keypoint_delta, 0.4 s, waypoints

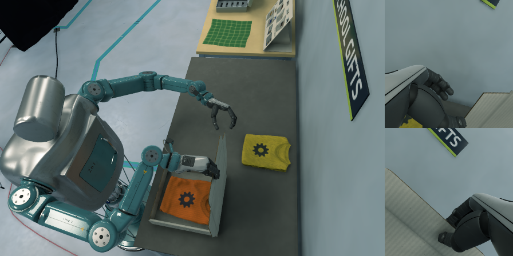R -36 816 365, 50 86 -11, 84 -52 -18, 0, tips 15 39 124, 21 53 125, 5 53 125. L 16 919 633, 3 38 -92, -100 0 -4, 45, tips 16 -17 125, 21 -77 126, 4 -77 125. Base. Camera 1230, -11 82 57, 99 13 0

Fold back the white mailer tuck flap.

R469521507545470491540463492t502515495i499489495m500494497 L499500500497500501506499501t500501500i500500500m500501500 B500500500
